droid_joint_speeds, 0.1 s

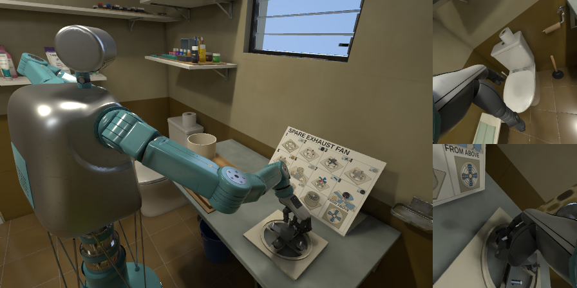R joints 48 62 -52 73 36 -88 108, 453 -605 24, 0 0 -100, -14 -99 0, 7, tips 17 31 107, 18 61 109, 6 45 63. L joints 28 112 -45 136 45 -49 86, 365 446 157, 0 0 -100, -91 -42 0, 96, tips 15 12 123, 21 -106 124, 4 -106 125. Torso joints 317. Base. Camera -194 -767 627, 69 59 -42, 66 -75 4

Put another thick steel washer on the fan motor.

[0.00, 0.00, 0.00, 0.00, 0.00, 0.00, 0.00, 0.90, 0.000, -0.010, 0.001, -0.008, 0.020, 0.000, 0.000, 0.000, 0.014, 0.00, 0.00, 0.00, 0.00, 0.00, 0.00, 0.00, 0.00, 0.000, 0.000, 0.000, 0.000, 0.000, 0.000, 0.000, 0.000, 0.000, 0.000, 0.000, 0.000, 0.00]
